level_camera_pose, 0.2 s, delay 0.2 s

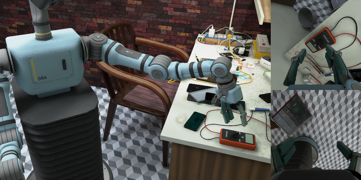R -352 825 540, 0 100 0, -89 0 -45, 120. L 397 638 844, 37 92 -13, -51 32 80, 60. Camera 1476, 0 51 86, 100 -1 0
R412706385500600500411500455120 L599660461537592487449532580060

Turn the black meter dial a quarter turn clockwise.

L599666460536592487450531581020
